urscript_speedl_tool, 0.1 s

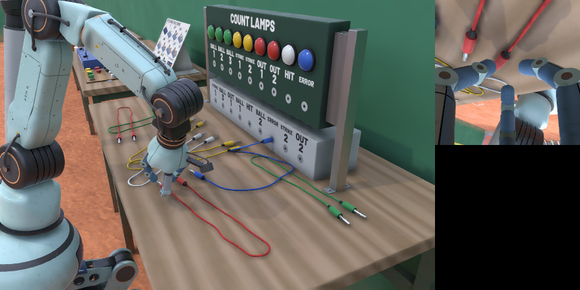R -142 435 711, -24 90 37, -77 5 -63, 31, tips 0 -24 146, 20 12 147, -21 12 147. Base. Camera 473, -1 43 90, 100 3 0

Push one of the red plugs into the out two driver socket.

speedl(in_tool([0.000, 0.000, 0.000, 0.00, 0.00, 0.00]), a=5)
rq_move(206)
set_thumb([0.000, 0.000, 0.000])
set_index([0.000, 0.000, 0.000])
set_middle([0.000, 0.000, 0.000])
set_base([0.000, 0.000, 0.00])
